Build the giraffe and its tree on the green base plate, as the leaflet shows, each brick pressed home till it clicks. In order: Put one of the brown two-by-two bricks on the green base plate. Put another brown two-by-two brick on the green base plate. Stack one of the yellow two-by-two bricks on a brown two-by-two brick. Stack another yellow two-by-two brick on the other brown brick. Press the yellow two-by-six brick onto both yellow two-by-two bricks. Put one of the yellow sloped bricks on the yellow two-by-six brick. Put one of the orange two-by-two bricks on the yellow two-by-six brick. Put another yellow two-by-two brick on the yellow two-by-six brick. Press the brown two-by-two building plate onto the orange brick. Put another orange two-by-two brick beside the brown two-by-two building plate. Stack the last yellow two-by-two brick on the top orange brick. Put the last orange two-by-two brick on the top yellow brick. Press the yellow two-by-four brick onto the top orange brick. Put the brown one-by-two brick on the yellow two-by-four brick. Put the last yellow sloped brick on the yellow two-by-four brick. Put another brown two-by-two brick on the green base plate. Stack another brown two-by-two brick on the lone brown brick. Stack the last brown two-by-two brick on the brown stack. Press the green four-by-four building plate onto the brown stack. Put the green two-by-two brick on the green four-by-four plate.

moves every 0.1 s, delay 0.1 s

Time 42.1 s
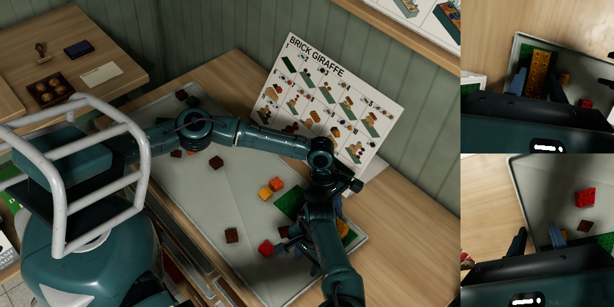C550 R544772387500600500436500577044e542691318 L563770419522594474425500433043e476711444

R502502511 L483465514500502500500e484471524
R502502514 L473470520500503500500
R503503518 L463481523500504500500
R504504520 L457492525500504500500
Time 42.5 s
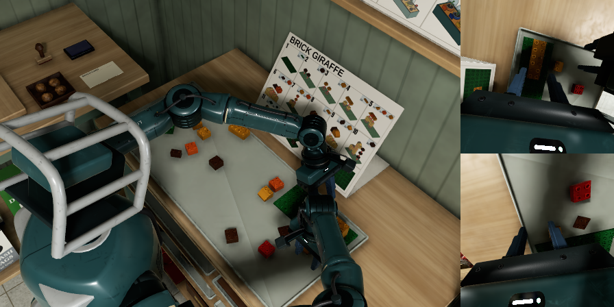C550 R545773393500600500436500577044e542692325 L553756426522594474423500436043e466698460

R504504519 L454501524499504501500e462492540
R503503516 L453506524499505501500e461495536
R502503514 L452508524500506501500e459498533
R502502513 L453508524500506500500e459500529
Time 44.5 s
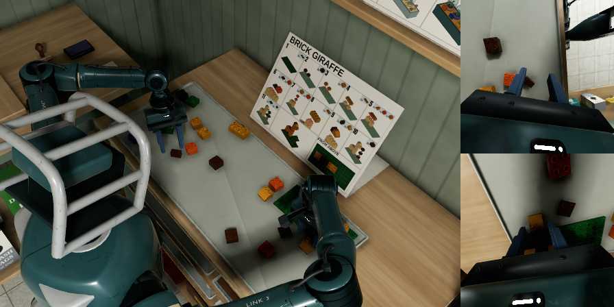C550 R548776407500600500436500577044e541696338 L450769480511594467405501470043e369714484

L461507521501503501500
L467508518501502501500
L475509513
L486510508500501501500
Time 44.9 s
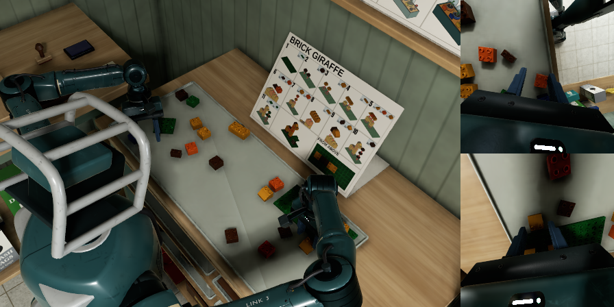C550 R548776407500600500436500577044e541696338 L436771487509594467404500474043e361717479

L495509503
L499505501500500500500
hold
hold
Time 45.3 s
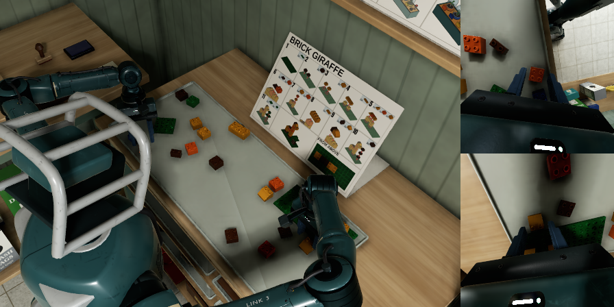C550 R548776407500600500436500577044e541696338 L432775490509594467403500475043e359718478

hold
hold
R500507499
R500514499
R500517499
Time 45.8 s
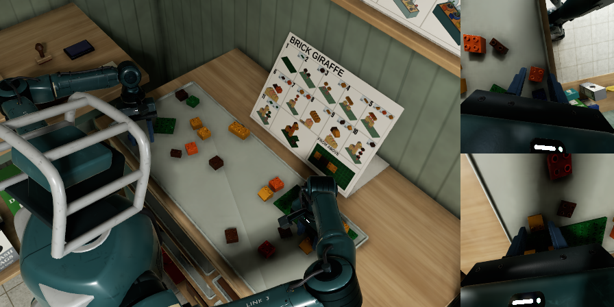C550 R548778407500600500436500577044e541696338 L432775490509594467403500474043e359718478

R501515500
R500511500
R500508500
R500504500
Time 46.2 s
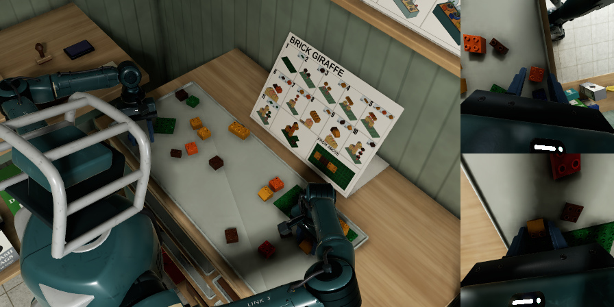C550 R548784407500600500436500577044e542699339 L432775490509594467403500474043e359718478

hold
hold
R500499500501500500460
R500499500501500500460
R500500500500500500460
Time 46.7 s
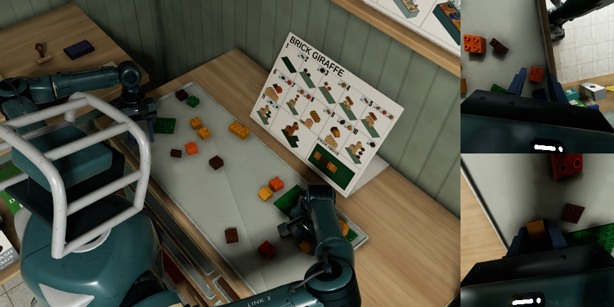C550 R548784407500600500436500577038e542700338 L432775490509594467403500474043e359718478

R500500500500500500467
hold
hold
R500499500
R500490500
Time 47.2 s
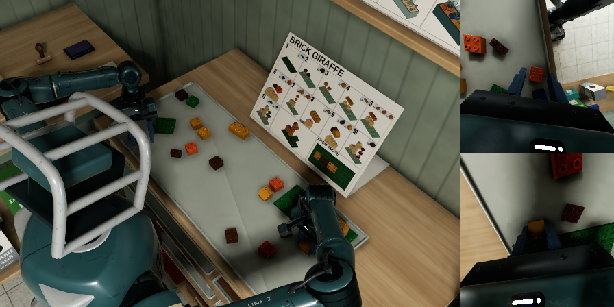C550 R548784407500600500436499577031e542700338 L432775490509594467403500474043e359718478

R500480500500497500500
R502472501500485500500
R503469501499472500500
R506471502500463500500
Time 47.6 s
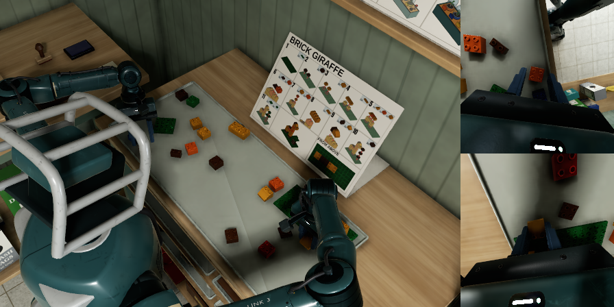C550 R548774407500600500425500566031e541696336 L432775490509594467403500474043e359718478

R510477503500459500500e498493499
R514481504500456500500
R516485506500455500500
R519491507500455500500
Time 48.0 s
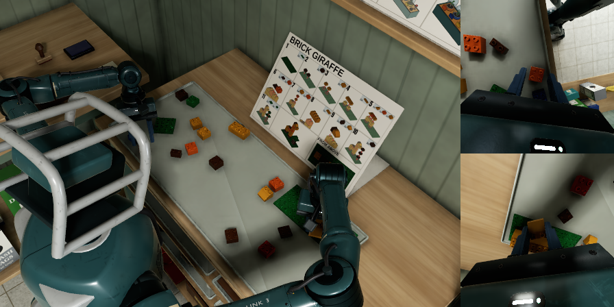C550 R552765408500600500402500518031e541694336 L432775490509594467403500474043e359718478

R521494507500457500500
R522497507501460500500
R522500507501465500500
R519506506500475500500
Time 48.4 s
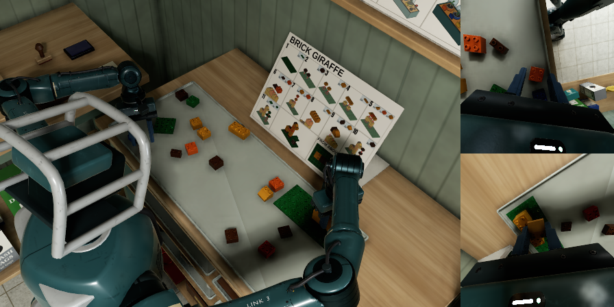C550 R561762411500600500411500455031e541698340 L432775490509594467403500474043e359718478

R515511505500486499500
R508512503500494499500
R503510501
R501506500
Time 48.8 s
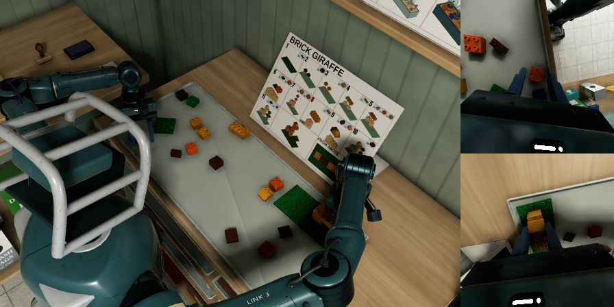C550 R567766413500600500425500434031e540702344 L432775490509594467403500474043e359718478

hold
hold
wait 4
R502501499501499500500 L500507500
R503501498 L500514500
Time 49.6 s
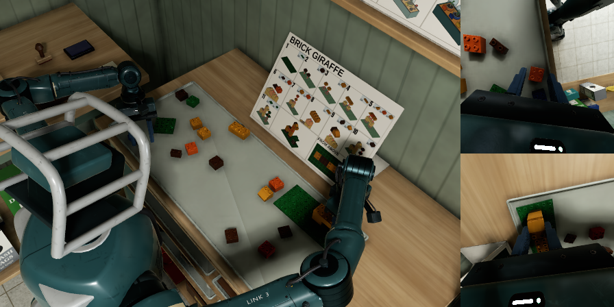C550 R568767413500600500425500434031e540703345 L432775490509594467403500474043e359718478

R503502499 L499516500
R501504500 L499514500
R500508500 L500511500
R499513500 L501507501
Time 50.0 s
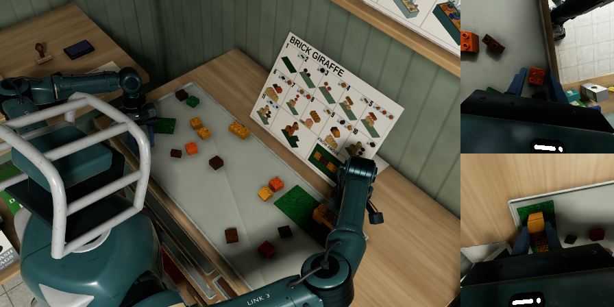C550 R569767413500600500426501433031e541703344 L432782490509594467403500474043e359717478

R499513500
R499510500
R499506500 L501501500
R499502500
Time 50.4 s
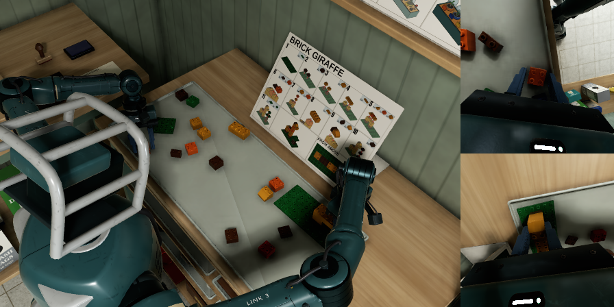C550 R569768413501600500426501433031e541704344 L432783490509594467403500474043e360717478

R499501500
hold
hold
R499501500500500501513 L500500500500500500460
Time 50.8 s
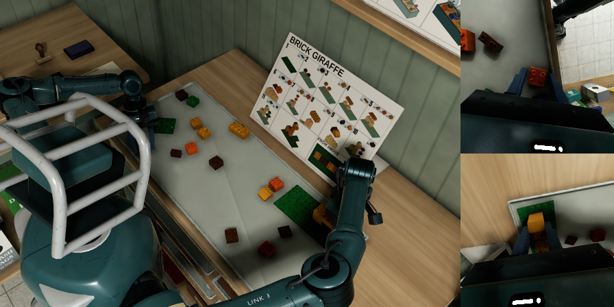C550 R569768413501600500426501433031e541704344 L432783490509594467403500474043e359717478

L500500500500500500460
L500500500500500500463
hold
hold
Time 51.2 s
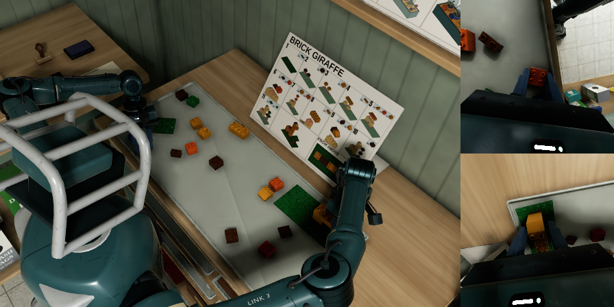C550 R568768413500600500426500433044e541704344 L432783490509594467403500474030e359717478

hold
R500496500 L501495499
R500489500 L502487499
R499483499 L510482495
R498481497500501500500 L522482488500499500500
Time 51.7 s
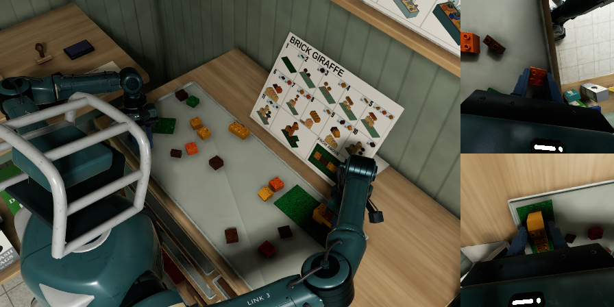C550 R568764413500600500426500433044e541702343 L434778489509594467403500474030e360717479

R495483495500503500500 L534485482500498500500
R492484493500504500500e500485490 L542489478500497500500
R487488489499505500500 L545493476500496500500
R482494484499506500500 L546495475499495499500
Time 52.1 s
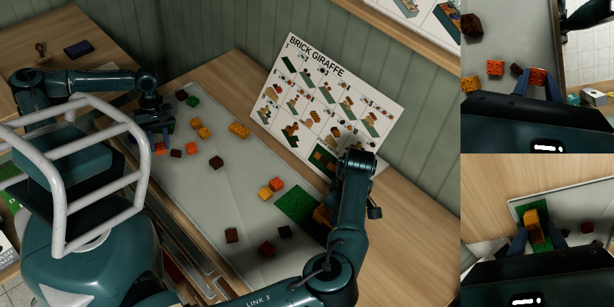C550 R565758410500600500423500437044e541698341 L448773481509594468404500471030e368715484

R478501480500508500500 L546495475499495499500e540483514
R476506477500510500500 L546494476500495500500e542479512
R475509476500511501500 L546493477500495499500e545483509
R473511476500511501500 L545494476500495499500e543490507
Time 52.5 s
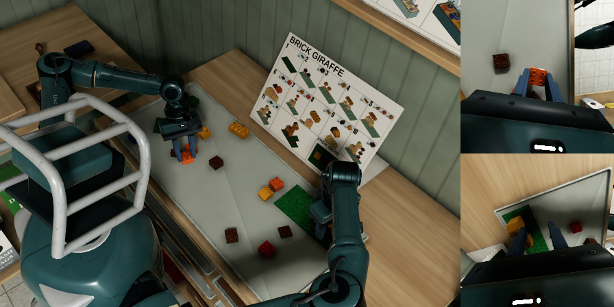C550 R555759401501600500415501447044e542694330 L468771470512594468407499464030e386707490

R472510476500512500500 L546495475500494500500e547488504
R473512476499512500500 L545496476500494500500
R475512477499511501500 L546495477500494499500
R477511478500509501500 L546494476500494499500
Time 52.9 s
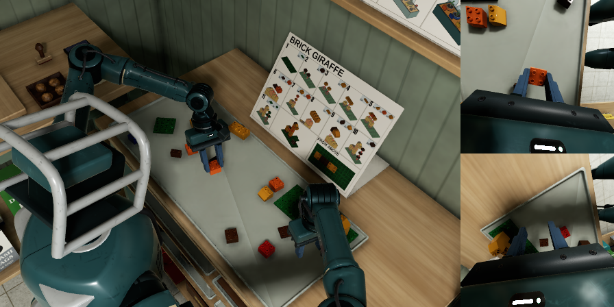C550 R542764390500600500406500465044e542693317 L491768458515594469411499455030e411702491

R479511481500508501500 L546494476500494499500e546491491
R482510484500506500500 L546495476500494500500e547491487
R486510487500504500500 L545494476500495500500e544494485
R489509490500503500500 L546494476500495499500e544496482
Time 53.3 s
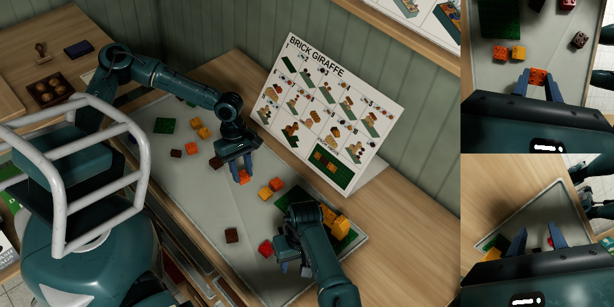C550 R535768383500600500404501473044e542694312 L509766449517594471414499448030e427699488

R493508493 L546494476500494499500
R496507497 L546495477500494499500
R498506499 L546495477500495499500
L546495476500495500500e540501469
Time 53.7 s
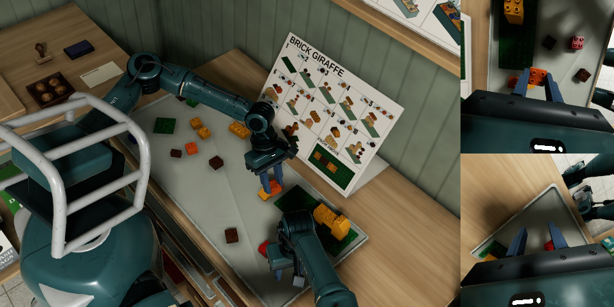C550 R532772381500600500403500475044e542695310 L529763438520594472419499441030e446698479

L545494476501495500500e539500465
L545494477501495499500e537504463
L544496478500496499500e533508461
L541498479500497499500
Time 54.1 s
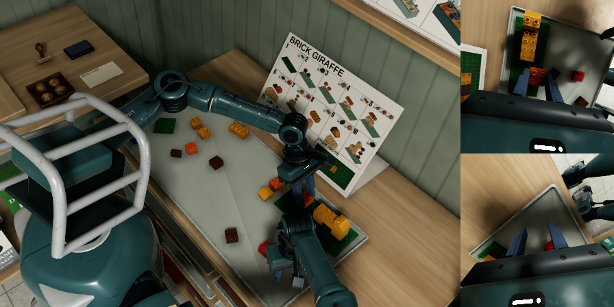C550 R532772381500600500403500475044e542695310 L551761426521594473424499435030e467701459

L535503482501497499500
L526509487
L516511493
L507511498
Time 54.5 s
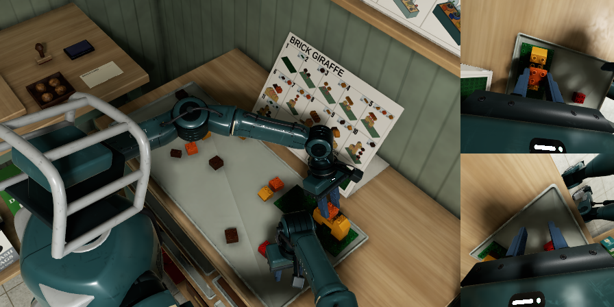C550 R532772381500600500403500475044e542695310 L562764420522594474426500433030e476707444

L502508500
hold
hold
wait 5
L501501499
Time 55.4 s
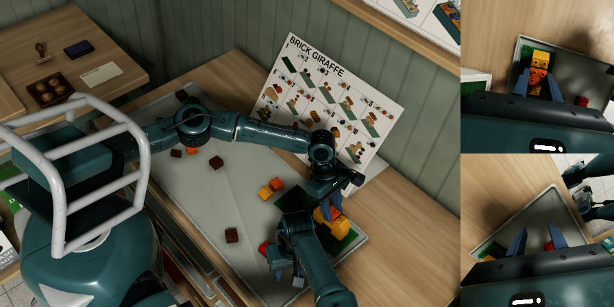C550 R532772381500600500403500475044e542695310 L563765419523594474425500433030e476708444

L502501498
L502502498
L501504499500499500500
L500508499
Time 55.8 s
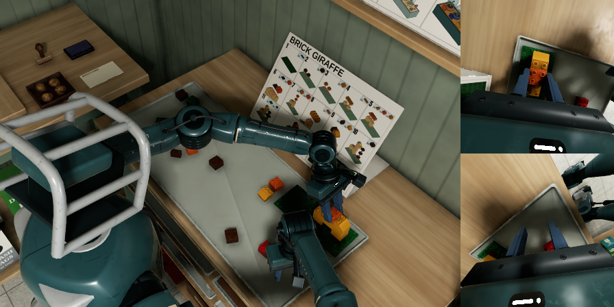C550 R532772381500600500403500475044e542695310 L564766419523594475425500433030e477709442

L500513499
L500512499
L500510499
L500506500
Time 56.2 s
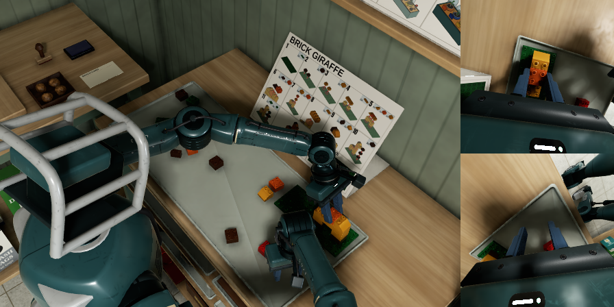C550 R532772381500600501403501475044e542695310 L564766419524594475426500433030e477710443

L499502500
L499501500
hold
hold
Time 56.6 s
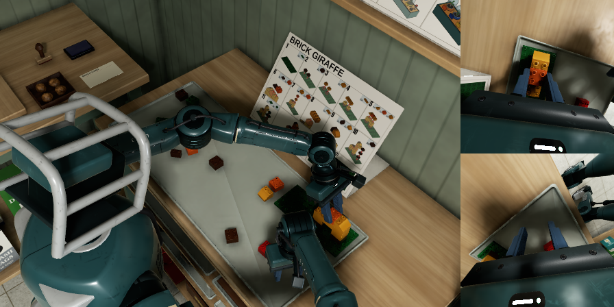C550 R532772381500600500403500475044e542695310 L564766419523594475426500433030e477709443

hold
L500501500500501501513
hold
L500500500500500500500
hold
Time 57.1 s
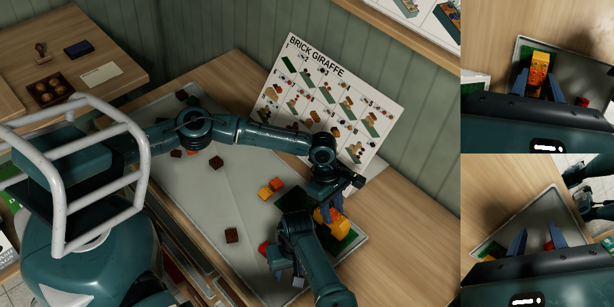C550 R532772381500600500403500475044e542695310 L563767419522594474425500433040e477710442

R500500501 L500498501
R497500504 L498491503
R494500509 L495481506
R491500513 L490471511e491477515
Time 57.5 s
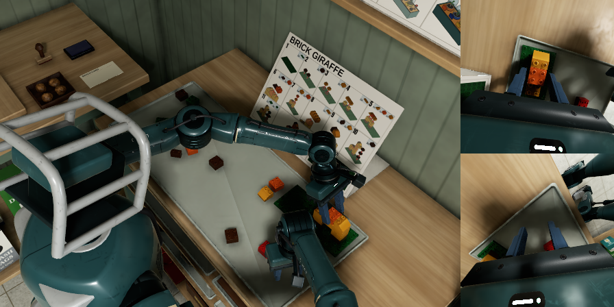C550 R532772381500600500403500475044e542695311 L563765419523594475426500433043e476709444

R490500515 L485467516
R488500518 L477472524
R485500521e499496526 L470482530500501500500
R485501522e498496527 L466495535
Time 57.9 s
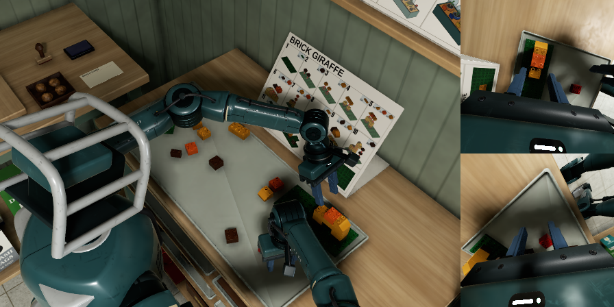C550 R527772388500600500403500475044e543695318 L556752426523594475426500433043e470699454

R486500521 L464505536499501501500
R486500520 L464510536e466500535
R487500519 L464511536500502501500e465500531
R489500517 L463511537e463503529
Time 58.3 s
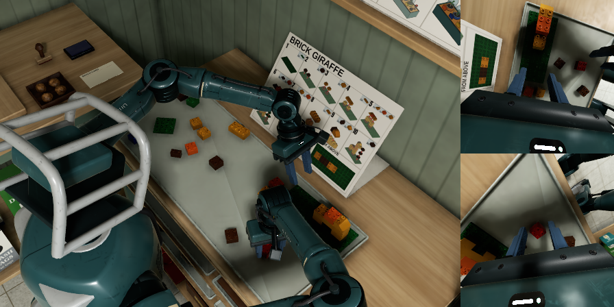C550 R521772397500600500403500475044e542694330 L541753442523594474425500434043e455696471

R491500514 L463511536e463504526
R493500510 L463511536500501500500e463505523
R495500508 L464510536500502500500e463505520
R496500507 L464510536e464507517
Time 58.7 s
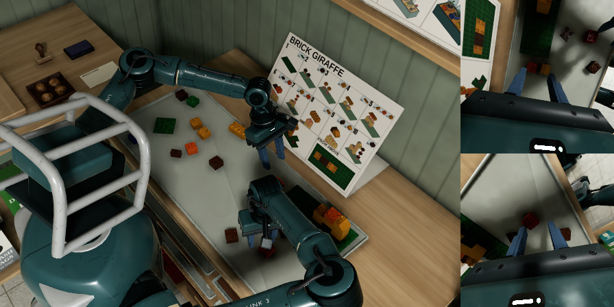C550 R517772404500600500403500475044e540694338 L523758460523594474424501436043e435698485

R496500505 L463511537500501501500e463508515
R498500502 L463511536500501501500e465508512
L464510535500501501500e466506509
L464510536500501501500
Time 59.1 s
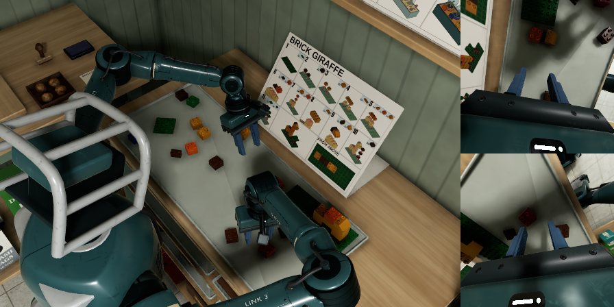C550 R515772406500600500403500475044e540694339 L507763476522594473422500437043e419702490

R500500500 L464511536500502500500
L464511536
L464511536e471506502
L466510534
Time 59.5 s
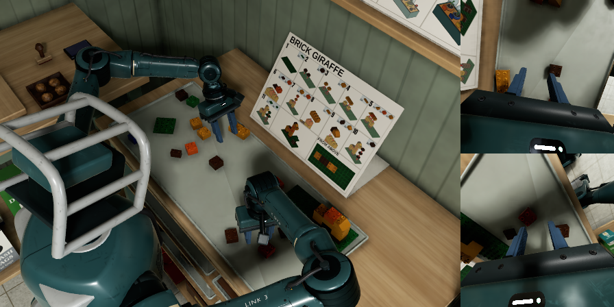C550 R515772406500600500403500475044e540694339 L493767489522594473421500438043e408705492

L469510531500501501500
L475511525
L482511518
L490510510
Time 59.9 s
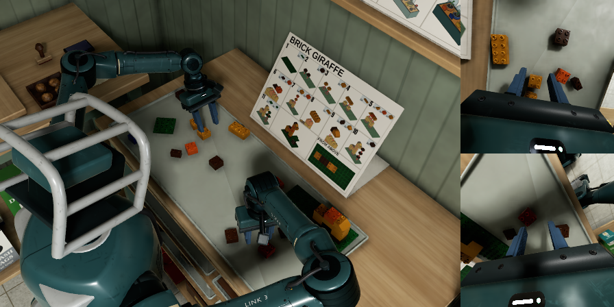C550 R515772406500600500403500475044e540694339 L479772504521594472421500439043e398709492

L495509505
hold
L500502500
hold
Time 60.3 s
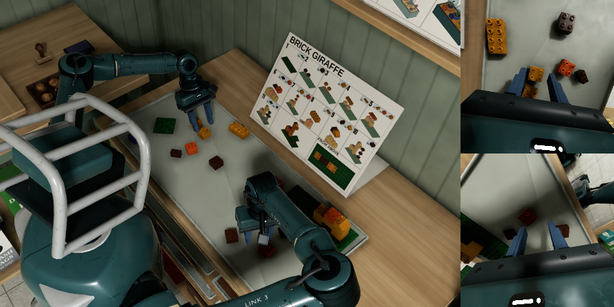C550 R515772406500600500403500475044e540694339 L477775506521594472421500439043e398710492

hold
hold
L500506500
L500512500
L500515500
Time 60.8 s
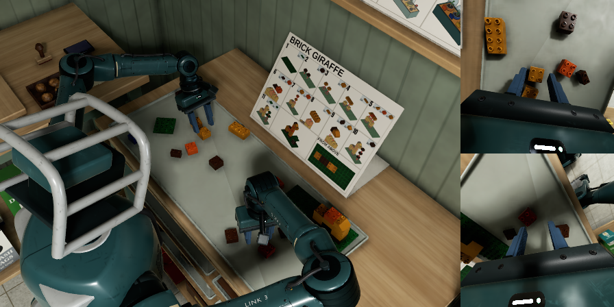C550 R515772406500600500403500475044e540694339 L477778506521594472421499439043e398711492

L500513500
L500510500
L500506500
L500503500
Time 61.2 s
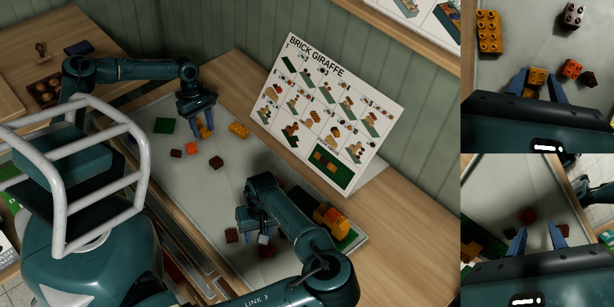C550 R515772406500600500403500475044e540694339 L477782506521594472421500439043e399712493

hold
hold
L500500500500500500460
L500500500500500500460
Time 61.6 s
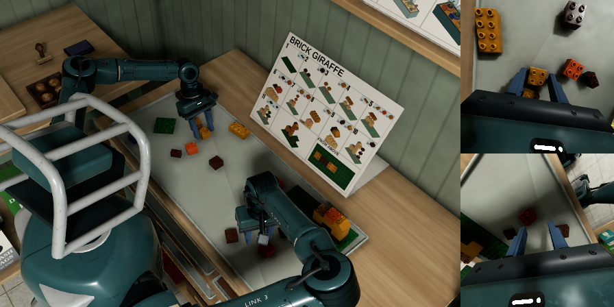C550 R515772406500600500403500475044e540694339 L477782506521594472421500439042e399712493

L500500500500500500463
hold
L500499500e501497500
R502500498 L501491499e501493500
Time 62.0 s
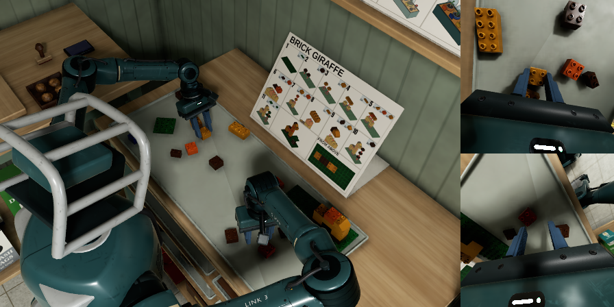C550 R515772406500600500403500475044e540694339 L477782506521594472421500439030e399712493

R503500495 L504483496
R504500494 L513481487
R504500494 L522483478
R504500494 L531486470500499500500
